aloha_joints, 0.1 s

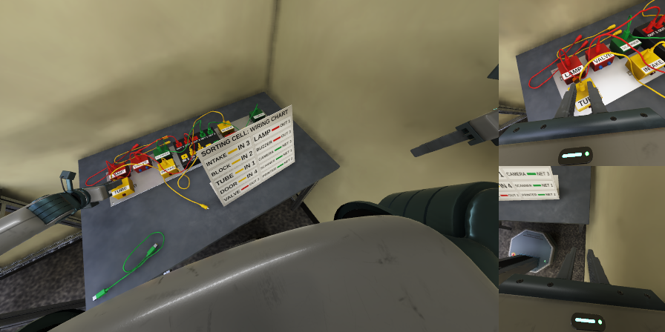R joints 106 127 -82 135 -83 97 4, 228 -582 1147, 25 2 -97, 8 -100 0, 28. L joints 44 72 -79 111 -157 35 62, 601 426 875, 67 -11 -73, -16 -99 0, 28. Torso joints 815. Base. Head -19 58. Camera 117 -22 1525, 49 -17 -85, -33 -95 0
[0.775, 1.260, -1.374, 1.937, -2.739, 0.610, 1.086, 0.22, 1.852, 2.208, -1.436, 2.350, -1.455, 1.693, 0.068, 0.22, 0.815, 0.000, 0.000, 0.000, -0.332, 1.019]

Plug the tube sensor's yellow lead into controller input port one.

[0.801, 1.333, -1.351, 2.064, -2.685, 0.693, 1.082, 0.22, 1.852, 2.210, -1.435, 2.351, -1.454, 1.693, 0.066, 0.22, 0.815, 0.000, 0.000, 0.000, -0.332, 1.019]
